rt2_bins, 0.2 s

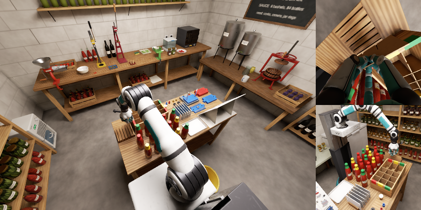R 690 89 162, 1 0 -100, -2 -100 0, 10, tips 0 -10 146, 10 -3 147, 8 13 146, -8 12 147, -10 -3 148. Base. Camera 15 149 1010, 61 -33 -72, -47 -88 0

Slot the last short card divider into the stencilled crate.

0 142 122 160 128 128 128 255 128 128 128 128 128 128 128 128 128 128 128 128 128 128 128 128 128 128
